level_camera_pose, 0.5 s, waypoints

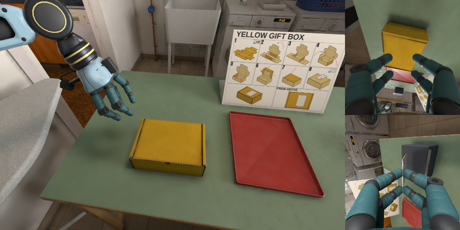R 748 304 201, 9 69 72, -9 72 -69, 0, tips 19 -6 129, 19 7 129, -19 6 129, -19 -6 129. L -127 292 300, 41 91 -8, -4 11 99, 35, tips 19 25 131, 19 -26 131, -19 -26 131, -19 25 131. Base. Head 8 47. Camera 493, 0 73 68, 100 0 0
R687576300509569572491572431000t500500500i500500500m500500500r500500500 L468573325541591492496511599035t500500500i500500500m500500500r500500500 B500500500 E500500

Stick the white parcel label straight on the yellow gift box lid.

R668576303510569571534565432000t500505498i500493497m500492496r500508496 Lr500501500
